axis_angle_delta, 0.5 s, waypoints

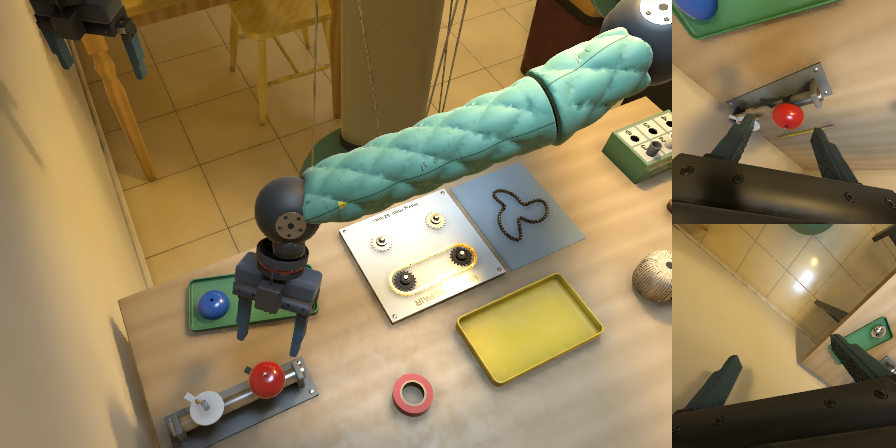R 644 -364 320, 0 0 -100, 0 100 0, 110. L 945 -41 120, 48 -8 -87, 10 99 -4, 70. Camera 1255 122 886, -56 -12 -82, -20 98 0

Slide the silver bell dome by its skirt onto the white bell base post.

right position: 0.0 0.1 0.0; rotation: -0.83 -0.53 -0.18 0.1
left position: -10.8 -0.7 -1.6; rotation: 0.10 -0.05 -0.99 16.0; gripper: 6.7
